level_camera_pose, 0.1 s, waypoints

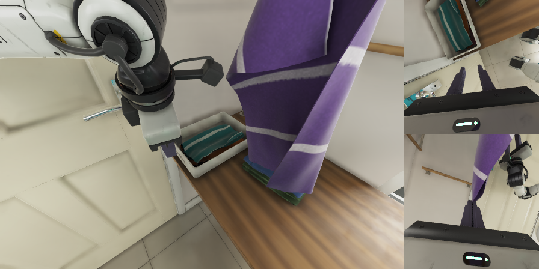R 132 -141 210, -66 27 70, -69 14 -71, 2. L -80 257 254, -6 94 34, 33 34 -88, 38. Base. Head 0 42. Camera 468, 0 67 74, 100 0 0
R533465302434527570431514429002 L480564313494594534533534412038 B500500500 E500500

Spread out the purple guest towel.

R533465302435527571430515430000 L480564313494594534534534412038 B499500500 E499500
